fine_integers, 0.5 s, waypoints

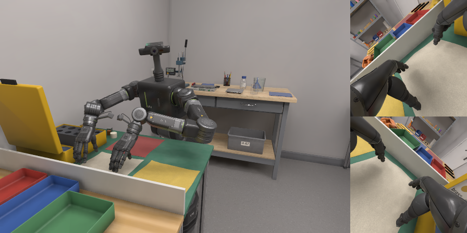R 610 75 829, -3 7 -100, 87 50 1, 96, tips 15 -12 123, 21 104 125, 3 106 125, -13 107 122, -28 101 104. L 553 234 825, 3 -7 -100, -98 -20 -1, 96, tips 15 12 123, 22 -106 124, 4 -106 126, -13 -107 122, -28 -104 102. Base. Camera 1084 974 1307, -74 -61 -29, -64 77 2
61031,7519,82883,-15431,-26703,-665,9600,1463,-1186,12305,2096,10378,12488,348,10633,12518,-1271,10702,12164,-2754,10120,10393,55261,23379,82542,24016,-19657,1001,9600,1454,1179,12307,2157,-10614,12408,392,-10585,12554,-1304,-10727,12187,-2806,-10391,10249,0,0,0

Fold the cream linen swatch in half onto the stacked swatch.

61190,7918,79503,-15435,-26715,-677,9553,1469,-1191,12303,2102,10552,12422,350,10653,12515,-1266,10698,12168,-2820,10415,10195,55413,23465,79530,24032,-19663,1013,9561,1461,1117,12354,2153,-10577,12446,385,-10531,12547,-1298,-10722,12191,-2823,-10349,10308,-5,-1,0
